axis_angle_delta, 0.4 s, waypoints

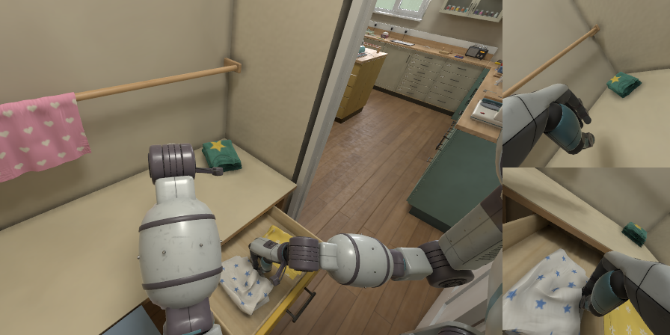R 444 -16 728, 3 0 -100, 98 -17 3, 0, tips 22 44 154, 25 63 155, 9 56 78. L 717 94 1022, 25 -9 -96, -81 52 -26, 20, tips 21 -38 153, 30 -78 154, 5 -79 154. Base. Camera 226 414 1526, 46 -64 -61, -75 -65 12

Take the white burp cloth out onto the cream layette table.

right position: 1.9 1.6 15.1; rotation: -0.16 -0.91 0.39 6.5; thumb: 0.5 4.2 -1.9; index: 0.7 -3.6 -2.0; middle: 0.0 0.0 0.0
left position: 2.3 3.8 1.2; rotation: -0.55 -0.11 0.83 3.6; gripper: 2.0; thumb: 0.0 0.0 0.0; index: 0.0 0.0 0.0; middle: 0.0 0.0 0.0
base: 0.0 0.0 0.0
